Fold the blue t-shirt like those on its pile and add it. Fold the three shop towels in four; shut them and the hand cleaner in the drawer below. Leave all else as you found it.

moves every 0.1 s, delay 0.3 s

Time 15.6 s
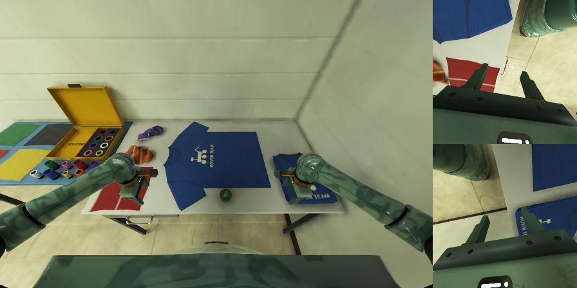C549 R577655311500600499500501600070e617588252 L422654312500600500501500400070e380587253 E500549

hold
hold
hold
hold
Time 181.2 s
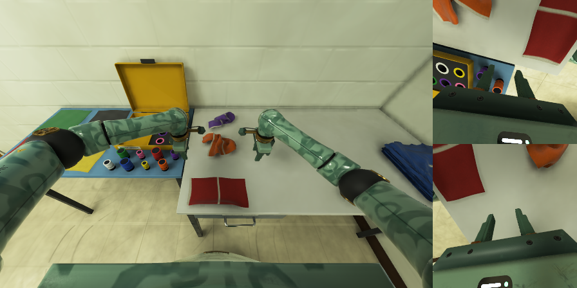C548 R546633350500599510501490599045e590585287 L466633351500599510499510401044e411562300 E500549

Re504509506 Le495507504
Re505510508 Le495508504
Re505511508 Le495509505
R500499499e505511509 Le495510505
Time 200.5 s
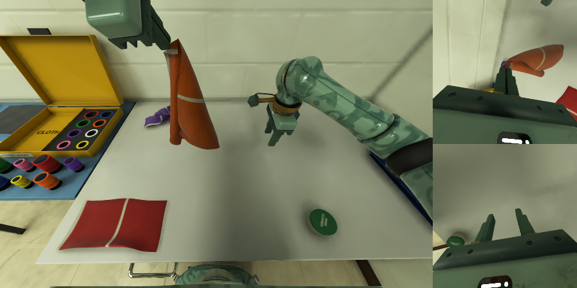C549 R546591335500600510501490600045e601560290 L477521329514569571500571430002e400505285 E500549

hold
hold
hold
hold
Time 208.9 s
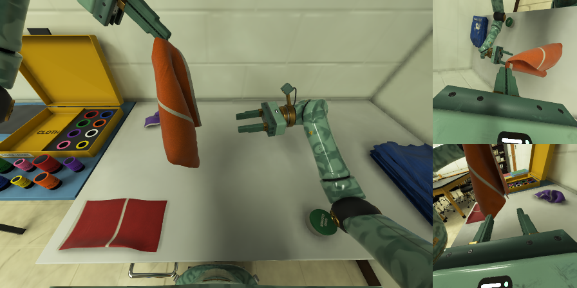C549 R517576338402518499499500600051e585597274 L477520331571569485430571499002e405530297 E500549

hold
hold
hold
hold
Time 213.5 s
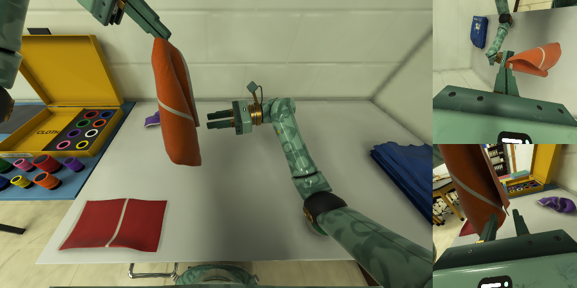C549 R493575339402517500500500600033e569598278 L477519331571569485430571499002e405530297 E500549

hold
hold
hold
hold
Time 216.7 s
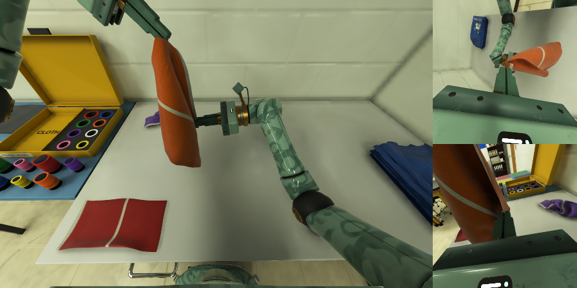C549 R484576339402517500500500600002e562598279 L477520331571569485430571499002e405530297 E500549

hold
hold
hold
R504497501501500498500 L500501501502501501500
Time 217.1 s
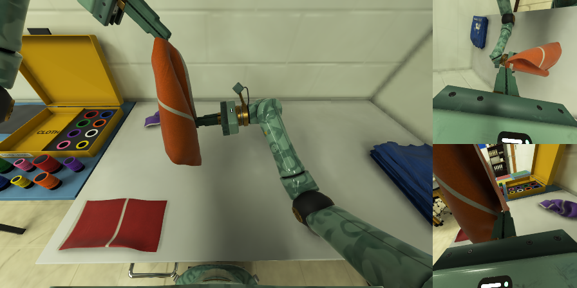C549 R484576339402517500500500600002e562598279 L477520331571569485430571499002e405530297 E500549

R510495502502500496500 L499503503505503502500
R516492504503501493500 L499504506508504503500
R520491506505501490500 L499505508510505504500
R522490506505501489500 L499505508511506504500
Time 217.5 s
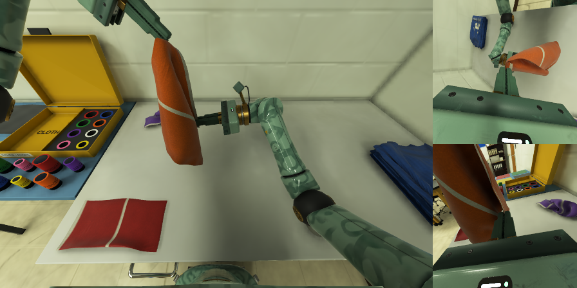C549 R485575340402520500500498600002e563597280 L477520332570570486429571503002e405530297 E500549

R523489506505501489500 L499506508511506504500
R523489506505501490500 L499506508511505504500
R523489506505501490500 L499506509511505505500
R523489506505501489500 L499506509511505505500
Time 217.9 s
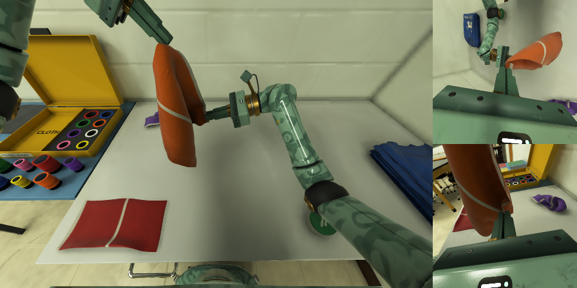C549 R494571342406534504501492600002e572591284 L476523335565576492427565519002e407530298 E500549

R523489506505501489500 L500506509511506504500
R523489507505501489500e514481509 L499505508511506504500
R523489506504501489500e513482508 L499505509511505505500
R523489506505501489500 L499506509511505505500
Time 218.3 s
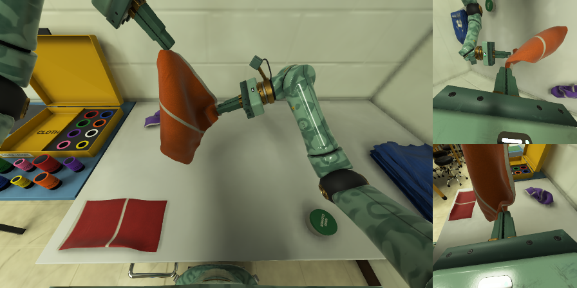C549 R504567345412547508501484599002e579583289 L476525340560580499425556534002e410531299 E500549

R523489507505501489500 L500506509511506504500
R521489507505502490500 L499507509511506504500
R518490508505503490500 L499509510511505504500
R514491509505503489500 L500511511511505505500
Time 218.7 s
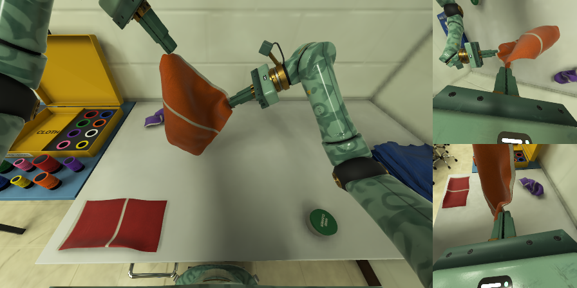C549 R513563348421560513500478598002e585575292 L476528344555583507425545548002e412533300 E500549

R512491510505504489500 L501512512511506505500
R511491509505504490500 L501513512511506504500
R511491509505504490500 L500514512511505504500
R511491510505504490500 L501514512511505504500
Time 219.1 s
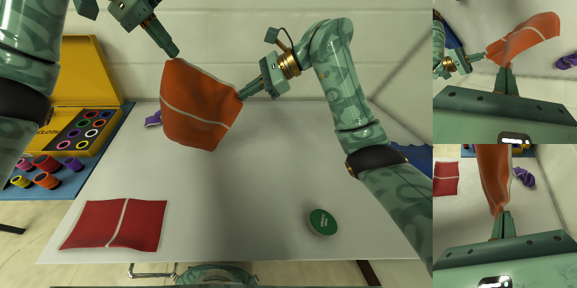C549 R520559352432570521500471596002e588567294 L476532348551585516427532560002e414537301 E500549

R511491510505504490500 L501513512511505505500e512520502
R511491510505504490500 L501513512511506505500
R511491510506504490500 L501513512511506505500
R511490509506504490500 L501514512511506504500
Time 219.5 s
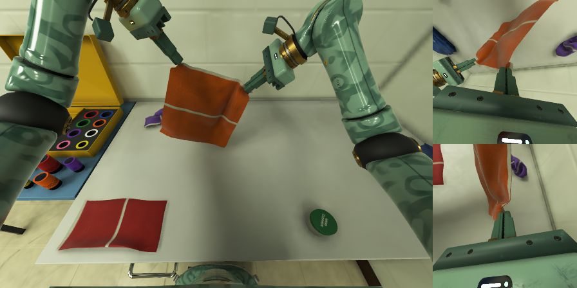C549 R524555356443577530501465594002e589560296 L476538354548584526431518570002e418545302 E500549

R511490509505504490500 L501513512511505504500
R511490510505504490500 L501513512511505504500
R511491509505504490500 L501512511511505505500
R509492507504503491500 L501510509509505504500
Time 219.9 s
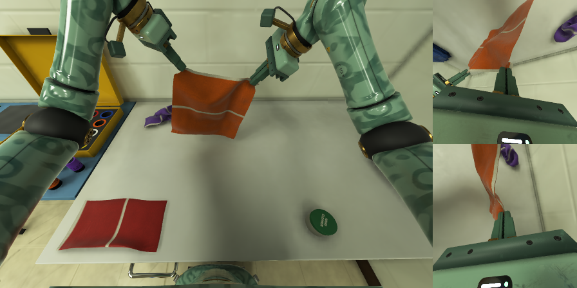C549 R529552360457582538501458591002e589554298 L477544359545582535436502577002e423553302 E500549

R507493505503503494500 L501507506507503503500
R504496503502502497500 L500504503
hold
hold
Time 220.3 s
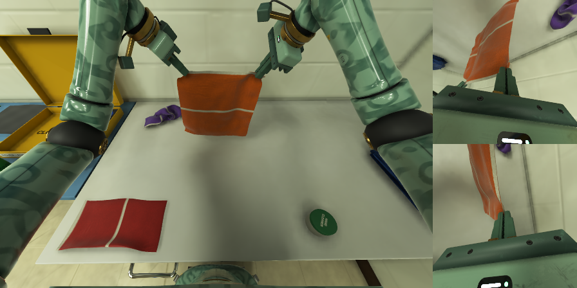C549 R533549364469584544500453588002e588549299 L477548363543580542441489580002e426560301 E500549

R499499499
hold
R500499499
hold
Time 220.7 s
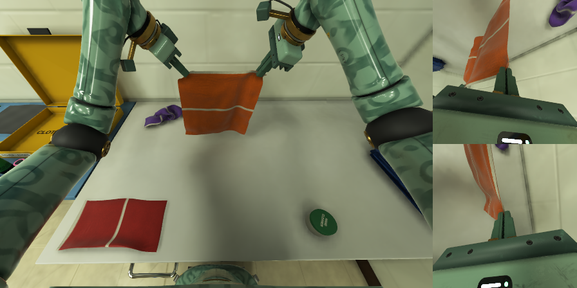C549 R533549364470584545500452588002e588549299 L477549364543579543441488580002e426560301 E500549

hold
hold
hold
hold
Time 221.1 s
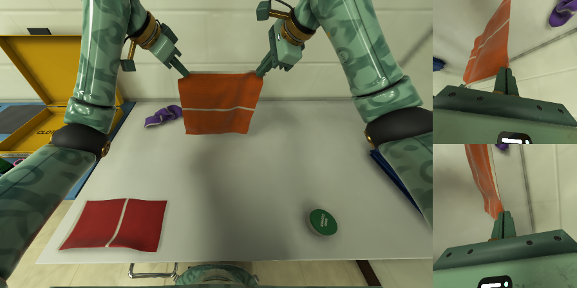C549 R533549364470584545500452588002e588549299 L477549364543579543441488580002e426560301 E500549

hold
hold
hold
hold
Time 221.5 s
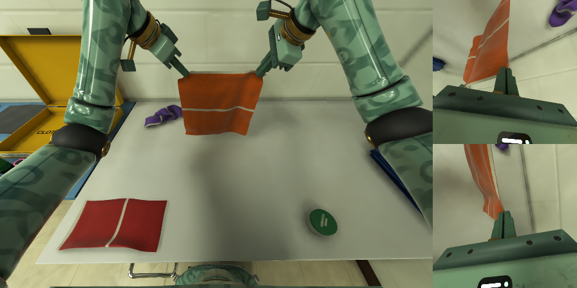C549 R533549364470584545500453588002e588549299 L477549364543579543441488580002e426560301 E500549

hold
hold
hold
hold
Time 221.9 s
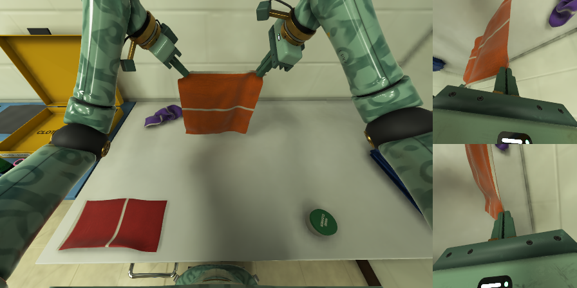C549 R533549364470584545500453588002e588549299 L477549364543579543441488580002e426560301 E500549

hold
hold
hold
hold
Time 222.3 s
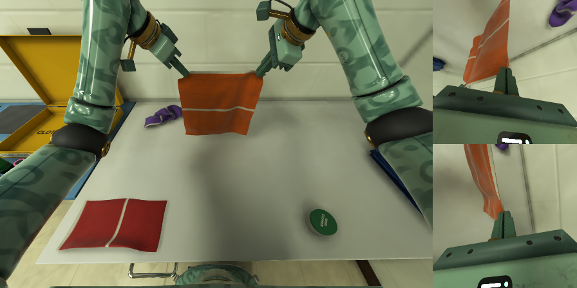C549 R533549364470584545500453588002e588549299 L477549364543579543441488580002e426560301 E500549

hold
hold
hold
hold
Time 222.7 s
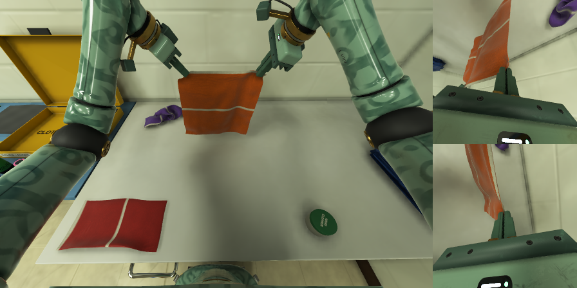C549 R533549364470584545500453588002e588549299 L477549364543579543441488580002e426560301 E500549

R500503500 L500503501501501500500
R500508502e497509500 L500508503
R500514504e496514499 L500514504
R501518506 L500518505
R501519506 L501519506
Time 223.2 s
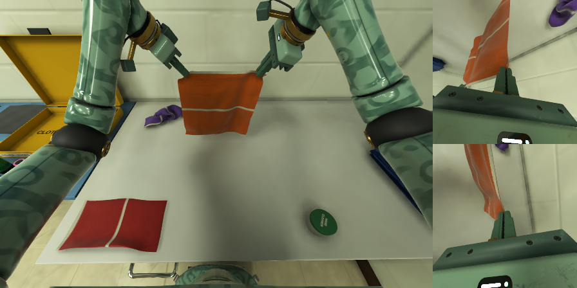C548 R533550364470584545500452588002e588550299 L477550364543579543442488581002e427562301 E500549

R501519505501500499500 L500519506
R501518502 L500518503e505515495
R500517498 L500517499
R500513491 L500514491
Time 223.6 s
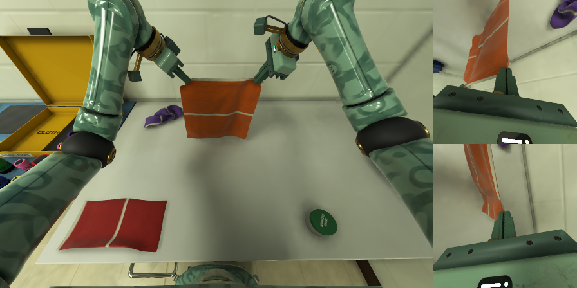C549 R533557367470584545500453588002e587556298 L477557367544579543442488581002e428567299 E500549

R501510484 L500511484
R501509481 L500509480
R500510480 L500509480
R500511481 L500511481
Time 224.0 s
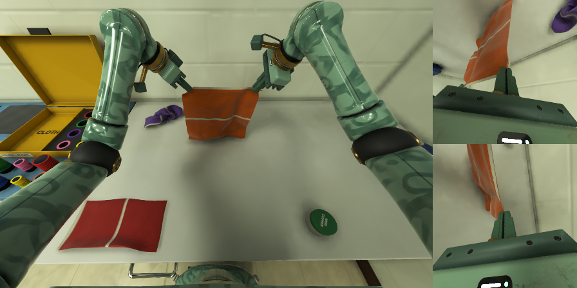C549 R533564365471584546500452588002e589561296 L477564365543579544442487580002e428573296 E500549

R500512482498499500500 L500513482498500500500
R500513483 L500513483e495512491
R500513483498500500500 L500513483498501500500e496512491
R500513483498500500500 L500513483498501500500
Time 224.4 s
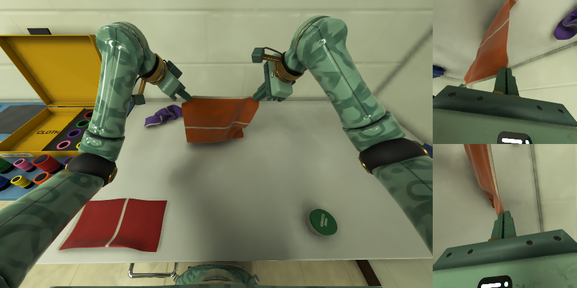C549 R534568357471584546500452588002e594565293 L477568357543579544442487580002e424579293 E500549

R500513483498500500500e506510492 L500514483497500500500
R500514483498500500500e506511492 L500514483
R501514483497500500500e507509492 L500514483498500500500
R500514483497500500500 L500514483497500500500
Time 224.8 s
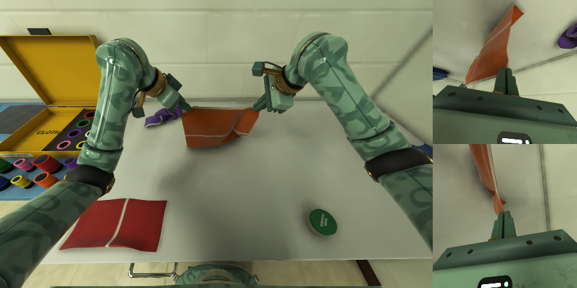C548 R533574351470585543499454589002e597568289 L477574351544580541442490581002e422584289 E500549

R500514484496500500500 L500515483496501500500
R500515484496500500500 L500515484495501500500
R500515483495500500500 L500515484496500501500
R500515483496500500500 L500515483496500501500
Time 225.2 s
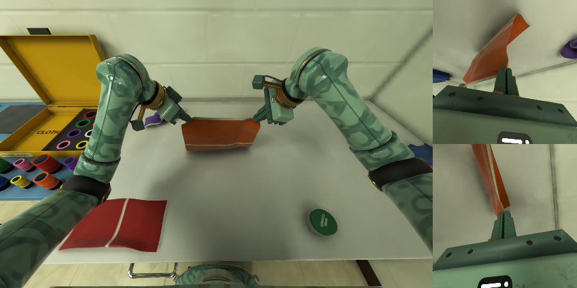C549 R534580344470587540499458591002e600572286 L477580344544581539442493581002e419588285 E500549

R501514484496500500500 L500515484496500500500e497509490
R500515486495499500500 L500514487494500500500e498507492
R500515489493500500500 L500514489493500500500
R500514492492500500500 L500514492492500500500
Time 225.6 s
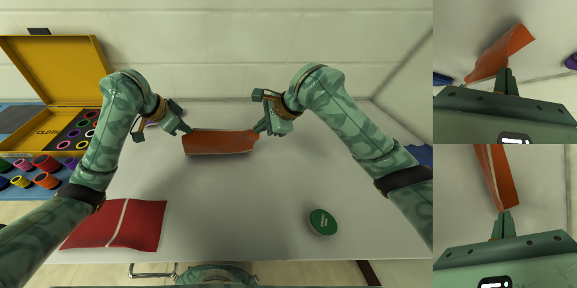C548 R534586337470589535500463593002e602574283 L477586337543584534442497581002e416591281 E500549

R500513495492500500500 L500514494492500500500
R501514502492500500500 L500514501492500500500
R500514508491500500500 L500514508492500500500
R500514512491500500500 L499514513492500500500
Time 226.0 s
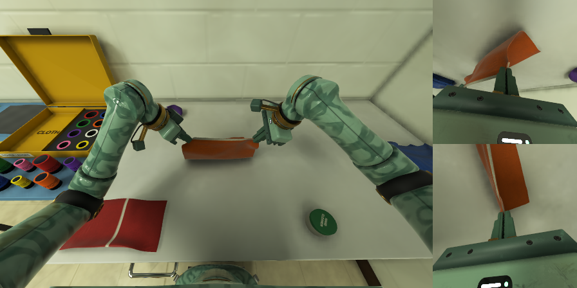C548 R534593333470592526499472596002e603575282 L477593333544586525442506581002e415592279 E500549

R500513513492500500500 L499513513492500500500
R500511510494500500500 L500511510494500500500
R500508507496500500500e491503504 L500507507496500500500
Re494503502 L500504503498500500500
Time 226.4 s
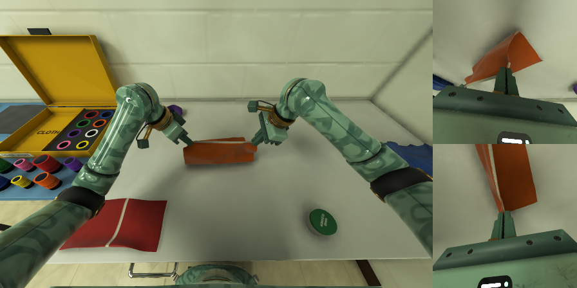C549 R534599337470594514499485599002e599575284 L477599336544589514442516580002e417591281 E500549

hold
hold
hold
R500500500
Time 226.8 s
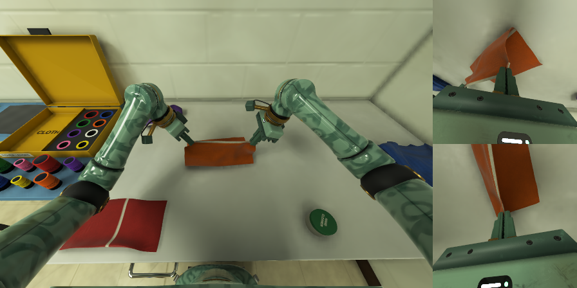C549 R534602339470595509499490599002e597576285 L477602339544589509442520579002e419590282 E500549

hold
hold
hold
R500501503499500500500 L499502502499500500500
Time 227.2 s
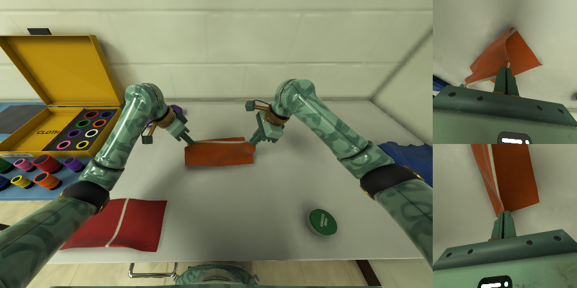C549 R534602339470595510499490599002e596576285 L477602339544590509442520579002e419590282 E500549

R499504507498500499500 L499504506
R499508511498500499500 L499507510498500499500
R498510514498500500500 L498510512497500500500
R498511516497500500500 L498511513497500500500e512500504
R498511517497500500500 L498511513497500500500
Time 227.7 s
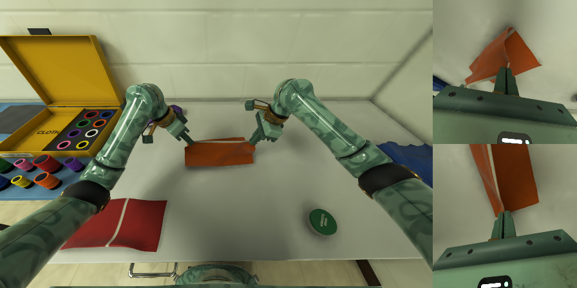C548 R533603341471595508499492600002e594576287 L477603341544590508442521579002e420590283 E500549

R498511516497500500500 L498511513497499500500
R498510516498501500500 L498511513497499500500
R498511516498501500500 L499511513
R498511516498500500500 L498511513498500500500
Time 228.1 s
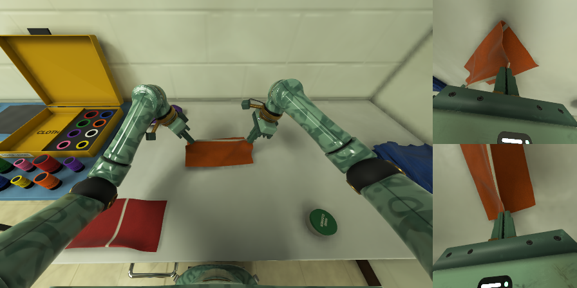C549 R533608348470595503499496600002e588576290 L476608346544590503442525578002e425589285 E500549

R498511516498500499500 L498511513497500500500
R498511517 L498511513497500500500
R498512517 L497512514498499500500
R498512516 L498512514498499500500
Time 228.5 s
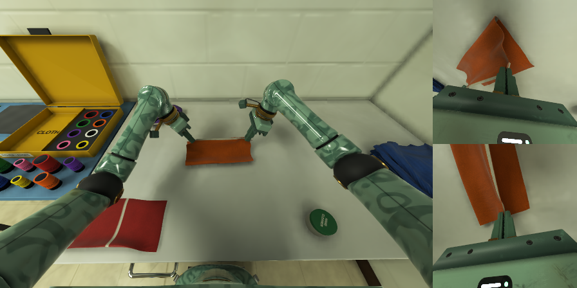C549 R532613355470595499499500600002e580575293 L475613352544590500442529576002e429587288 E500549

R498512515 L498512513
R498513515 L498512512499500501500
R498511512 L498510510
R499508508 L498507508
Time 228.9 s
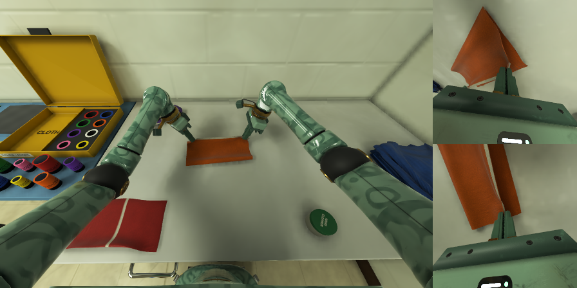C549 R531618362471596499499501600002e573573296 L475618358544590496442532575002e433583292 E500549

R500504504
hold
hold
hold
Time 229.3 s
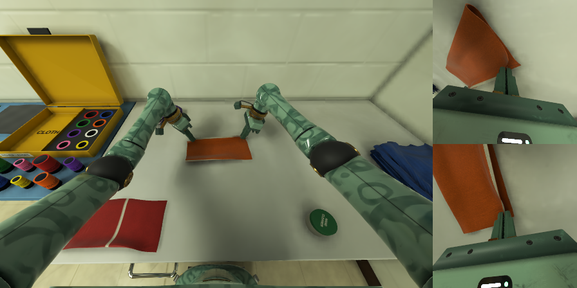C549 R530623366471596499499501600002e568571298 L474623362544590495442532575002e435579294 E500549

hold
R500499501500500500511 L499499500500500500511
R500498502500500500524 L498498501500500500524
R500498503 L498497502
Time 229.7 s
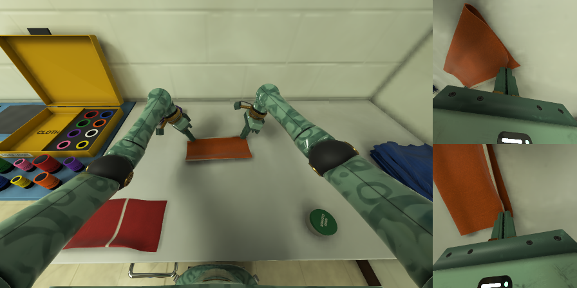C548 R530623367471596499499501600002e568571298 L474622362544590496442532575002e435579294 E500549

R500497503 L499497501
R500498502 L500498500
hold
L500499500
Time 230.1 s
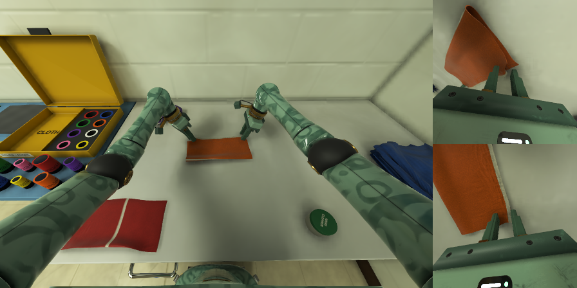C549 R530622368471596499499501600026e567569299 L473622363544590496442532575026e435578294 E500549

hold
R500498499 L499497499
R502490499 L497490499
R504480499 L495481500
R506470498501500500500 L492471500500498500500
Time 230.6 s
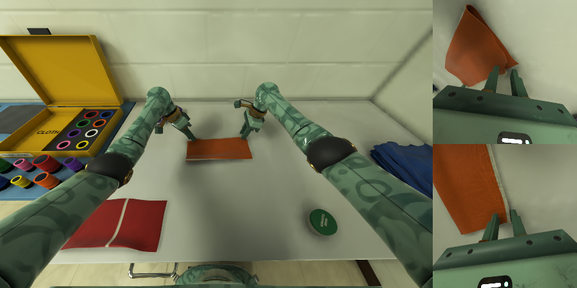C549 R530622368471596499499501600026e566569299 L473621363544590496442532575026e435578295 E500549

R507467496501500499500 L489468500500496502500
R508473493501500497500 L486475502501492504500
R506482490501500495503 L485484503502488506503
R506488488501500494500 L484490504502486507500
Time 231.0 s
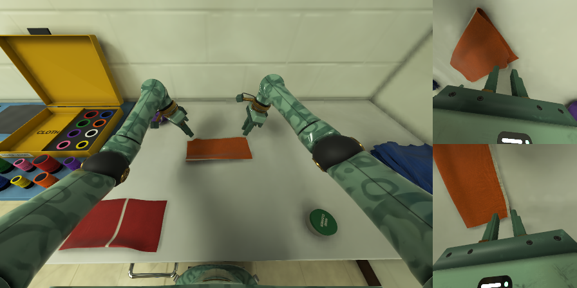C549 R533612368472596500500499600026e571567299 L470611363543590497439531573026e432577295 E500549

R506488489502501494500 L484490504502486507500
R506488489502500494500 L484490504503486507500
R506489488502500494500 L484490503503486507500
R506488488502500495500 L484490503502485507500
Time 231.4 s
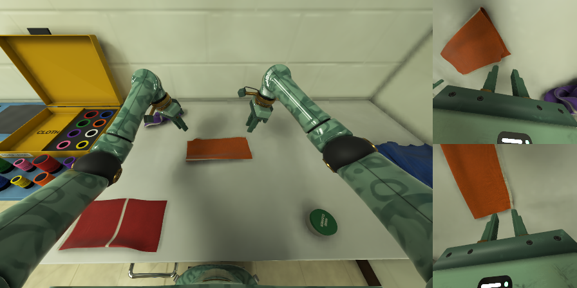C549 R535605363479598503500497600029e577568298 L463606365534594507424523561029e427577294 E500549

R506488488502500495503 L484490503502485507503e497499500
R507488489501500494500 L484490503502486508500
R507488489501501494500 L484490503502486508505
R506488489502501494500 L483489504503485508500
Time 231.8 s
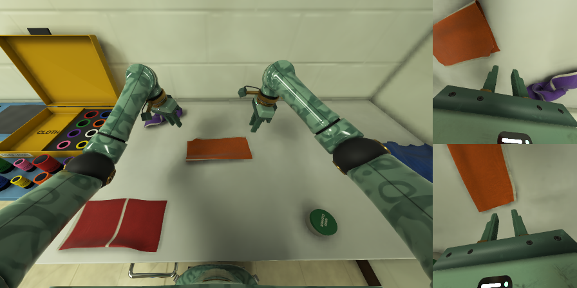C549 R538600359487599507500493600031e582567297 L457602367522596517411513544029e424577294 E500549

R506488488502500494500 L483490503503485507500
R507487488501500495500 L480492505503487506500
R508487487501500496503 L477496509504489504500
R511487486 L470502515506491502500
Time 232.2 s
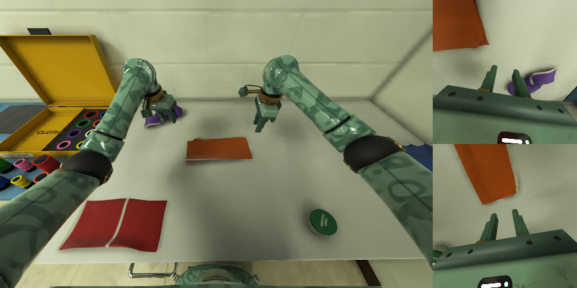C549 R541596354496599510500490600032e586564296 L450598368507597523403501524034e422576294 E500549

R513487484 L463508520508493500500
R513487483 L460511523509494498500
R513486483 L459511524509494498500
R513486483 L459511524510494498500
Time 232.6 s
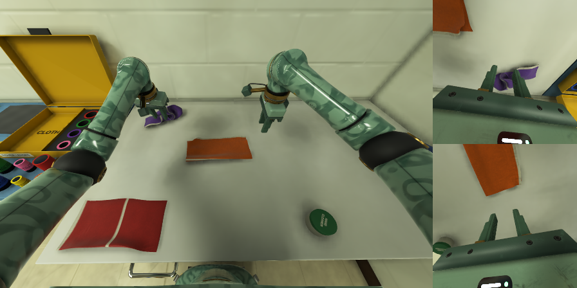C549 R545591349500599511500489599035e593560294 L438599374500595531401497510034e418575293 E500549

R514486483 L460512524510495498500
R515487482e518492491 L468520521508497499500
R517488482 L478528518505498499500
R515491485 L488529513
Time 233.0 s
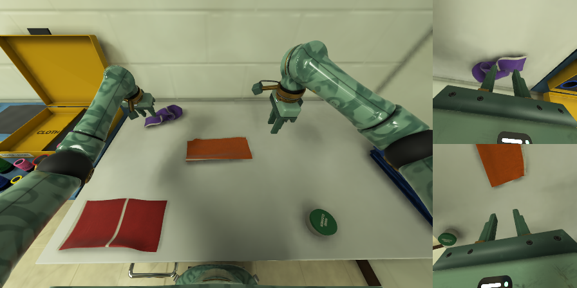C549 R550585342500599511500489599035e602556291 L421604384500591542400500502034e412573292 E500549

R512493488 L493522509
L497513504
R502498497
L501501500
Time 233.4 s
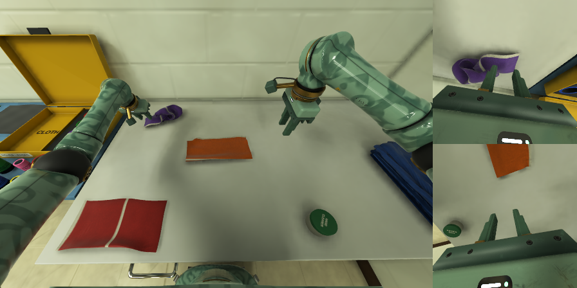C549 R556581335500599511500489599035e608553287 L415614390501589546400501500034e413572293 E500549

hold
hold
hold
hold
